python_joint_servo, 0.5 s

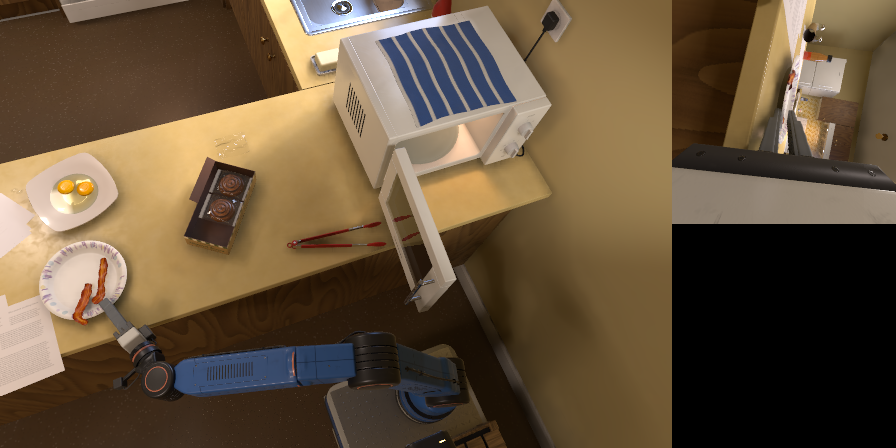R joints -74 28 79 91 -49 12, 741 791 22, 90 38 -20, 18 8 98, 13. Camera 225 477 1367, 37 -22 -90, -35 -93 9
arm.servo_j([-1.284, 0.487, 1.373, 1.585, -0.863, 0.212])
arm.gripper.move(0.013)

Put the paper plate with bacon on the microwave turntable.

arm.servo_j([-1.284, 0.487, 1.374, 1.581, -0.863, 0.221])
arm.gripper.move(0.007)
